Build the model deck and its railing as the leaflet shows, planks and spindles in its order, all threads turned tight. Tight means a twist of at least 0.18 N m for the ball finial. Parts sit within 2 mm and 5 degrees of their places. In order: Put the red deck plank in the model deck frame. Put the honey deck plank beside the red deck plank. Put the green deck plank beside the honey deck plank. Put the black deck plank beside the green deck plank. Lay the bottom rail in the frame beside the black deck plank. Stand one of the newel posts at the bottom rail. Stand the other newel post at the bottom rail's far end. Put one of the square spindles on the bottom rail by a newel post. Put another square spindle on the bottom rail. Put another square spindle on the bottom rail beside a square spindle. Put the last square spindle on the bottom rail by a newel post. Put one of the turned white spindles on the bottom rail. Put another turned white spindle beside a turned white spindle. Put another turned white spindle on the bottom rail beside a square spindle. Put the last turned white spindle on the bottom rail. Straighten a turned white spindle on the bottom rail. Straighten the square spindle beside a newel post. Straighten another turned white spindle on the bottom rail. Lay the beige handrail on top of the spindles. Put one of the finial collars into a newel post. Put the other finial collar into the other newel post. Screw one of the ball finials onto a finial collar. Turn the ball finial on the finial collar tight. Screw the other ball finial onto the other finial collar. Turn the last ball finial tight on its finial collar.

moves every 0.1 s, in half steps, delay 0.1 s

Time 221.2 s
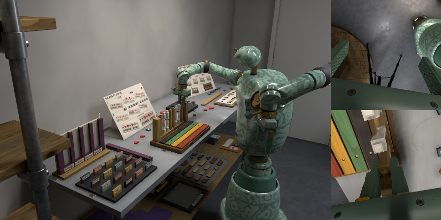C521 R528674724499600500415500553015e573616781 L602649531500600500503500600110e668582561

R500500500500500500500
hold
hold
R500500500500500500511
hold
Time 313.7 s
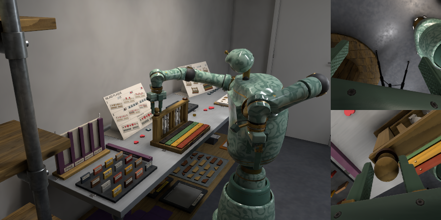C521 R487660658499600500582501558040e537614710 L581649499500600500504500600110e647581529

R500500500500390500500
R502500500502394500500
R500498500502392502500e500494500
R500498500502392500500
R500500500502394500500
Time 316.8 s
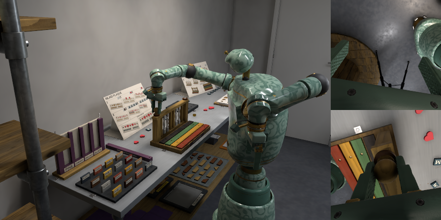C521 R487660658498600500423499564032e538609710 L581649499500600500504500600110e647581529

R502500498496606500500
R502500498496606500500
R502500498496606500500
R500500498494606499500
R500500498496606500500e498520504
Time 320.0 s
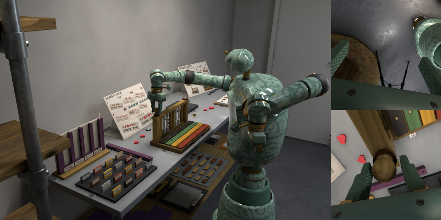C521 R487660658499600500573500432043e536619710 L581649499500600500504500600110e647581529

R500452504
R503430512500492500500
R507422529500482500509
R513446561500472500500
R516484590500464500500e521496578
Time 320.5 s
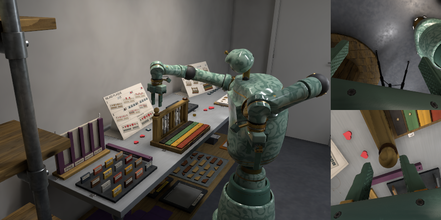C521 R487647661499600499577500437048e538610711 L581649499500600500504500600110e647581529

R519514602500466498500
R519528604502468498500
R521534600502470498500
R521538598500472498500
R519542598500474500500
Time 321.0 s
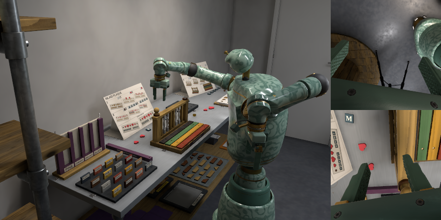C521 R492650687499600500593501463052e545612734 L581649499500600500504500600110e647581529

R518544596502476500500
R520544594502476498500
R520544594500476498500
R518544594500476500500
R518544596502476500500
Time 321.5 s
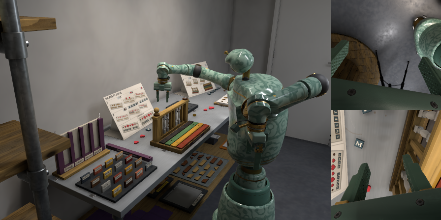C521 R496662713500600499599500487052e556618752 L581649499500600500504500600110e647581529

R520542596502476500500
R520540596500476500500
R520542596500476498500
R520542596502476498500
R519540598502476500500
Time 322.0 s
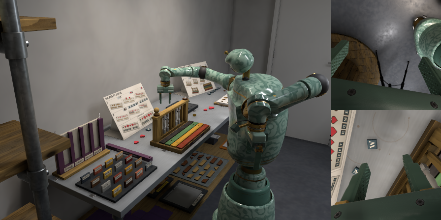C521 R500674740500600499599500510052e569624763 L581649499499600500504500600110e647581529

R519538598500476500500
R519536598500476500500
R519536598502476500500
R518536596502476500500
R518532592502476500500
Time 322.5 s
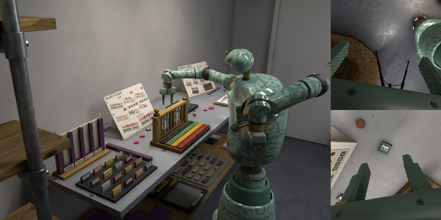C521 R505685767500600500594500533052e577628768 L581649499500600500504500600110e647581529

R514524572502482500500
R510514547502488500500
R504506524
hold
R500498500500500502500
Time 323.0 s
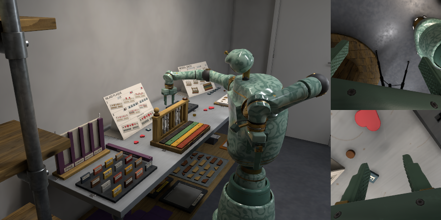C521 R507691784500600500588499547052e578630769 L581649499500600500504500600110e647581529

hold
R500500498500500500500
hold
B499497498
B497491495
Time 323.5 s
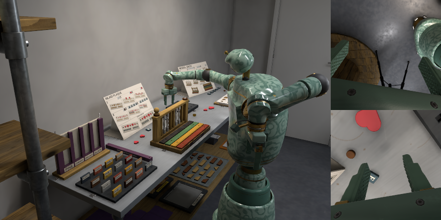C521 R507691784500600500588500547052e578630769 L581649499500600500504500600110e647581529

B495485492
B492479489
B490473486
B489467482
R502500504 B487464480
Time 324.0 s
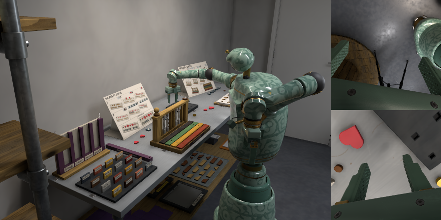C521 R516691797500600500590500544052e586630780 L580649510500600500507500600110e647581538

B485460478
R502498500 B485457477
B484455476
B483454475
B483454475
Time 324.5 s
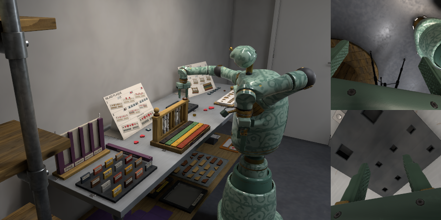C521 R539691829500600500593500536052e607630805 L579649536500600500515500599110e648581559

B484455476
B484456477
B485460478
B487463480
B488467482
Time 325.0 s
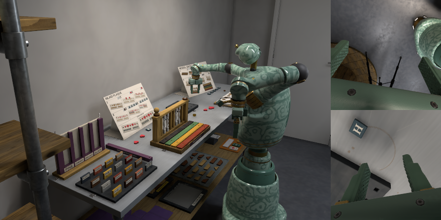C521 R567691860500600500596500527052e633630830 L580648566500600500524500597110e651581581

B490472485
B492478488
B494484492
B497490495
B499495497
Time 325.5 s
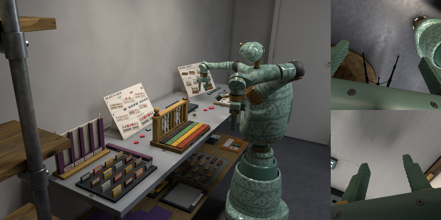C521 R585691877500600500598500522052e649630843 L582648582500600500529500596110e654581594

B500495497
B499489495
B498481491
B498474488
B498467485
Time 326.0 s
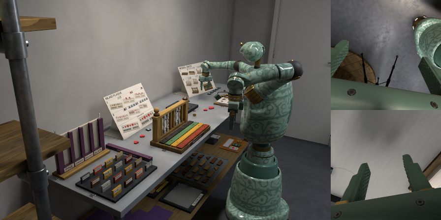C521 R590690883500600501598500520052e654630849 L582649588500600501531500595110e654581599

B497461482
B496456479
B496452477
B496449476
B495448475
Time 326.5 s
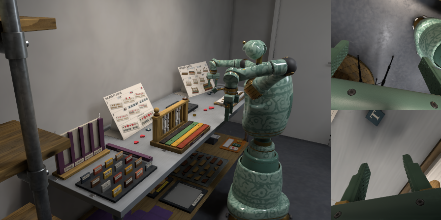C521 R612691909500600500599500513052e673630870 L582649616500600500538500592110e655581621

B495448475
B496448475
B496450476
B496453478
B496458480
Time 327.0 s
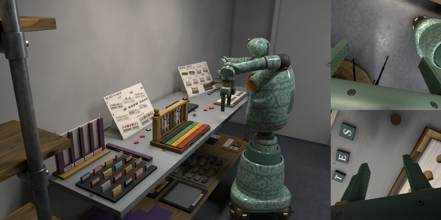C521 R643691939500600500600500504052e700630895 L586649650500600500547500588110e658581649

B497463482
B498469485
B498475489
B498483492
B499491496
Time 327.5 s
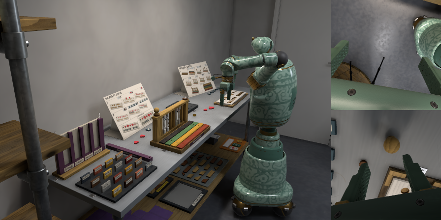C521 R665691958500600500600500497052e719630910 L590648673500600500552500585110e662581667

hold
hold
hold
hold
R500512496
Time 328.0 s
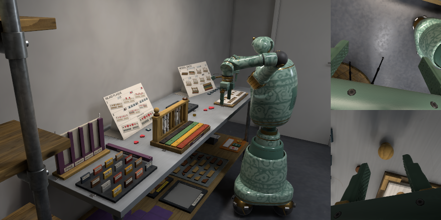C521 R668691960500600500600500497052e722630912 L591649675500600500553500585110e663581669

R497524492
R499526492
R500524496
R502514500
hold
